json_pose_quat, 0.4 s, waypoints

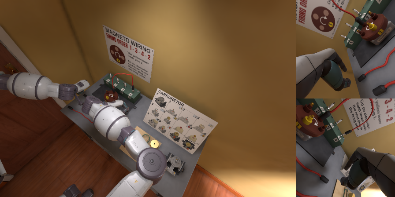R 686 131 119, 12 -52 -85, 99 8 8, 15, tips 21 33 153, 23 83 155, 8 54 92. L 608 523 105, -4 51 -86, -97 -22 -9, 15, tips 21 -33 153, 23 -83 155, 9 -54 93. Base. Camera 454 -230 953, 45 34 -83, 68 -73 8
{"right": {"position": [0.686, 0.131, 0.119], "rotation": [0.229, 0.659, 0.700, -0.156], "gripper": 0.015, "thumb": [0.021, 0.033, 0.153], "index": [0.023, 0.083, 0.155], "middle": [0.008, 0.054, 0.092]}, "left": {"position": [0.608, 0.523, 0.105], "rotation": [0.196, -0.762, 0.591, 0.176], "gripper": 0.015, "thumb": [0.021, -0.033, 0.153], "index": [0.023, -0.083, 0.155], "middle": [0.009, -0.054, 0.093]}, "base": [0.000, 0.000, 0.000]}

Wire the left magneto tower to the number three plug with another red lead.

{"right": {"position": [0.667, 0.135, 0.103], "rotation": [0.272, 0.620, 0.707, -0.206], "thumb": [0.022, 0.033, 0.153], "index": [0.023, 0.082, 0.155]}, "left": {"position": [0.607, 0.523, 0.102], "rotation": [0.234, -0.726, 0.599, 0.245], "gripper": 0.014}}
